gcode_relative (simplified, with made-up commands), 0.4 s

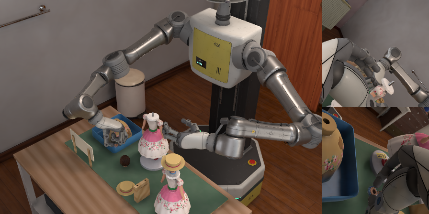R 696 -16 71, 12 20 -97, -80 60 3, 7, tips 17 34 122, 19 67 124, 7 48 70, -11 46 62. L 592 218 263, -29 -95 -9, -96 29 0, 58, tips 13 -14 133, 26 -88 135, 7 -88 135, -11 -43 71. Base. Camera 1463 1016 1239, -56 -56 -61, -70 71 -1

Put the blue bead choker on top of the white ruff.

T1 G91 G1 X0.4 Y0.0 Z2.2 A0.0 B0.0 C0.0 S0.0
T2 G91 G1 X0.0 Y0.6 Z-0.8 A-0.8 B0.0 C0.0 S58.0
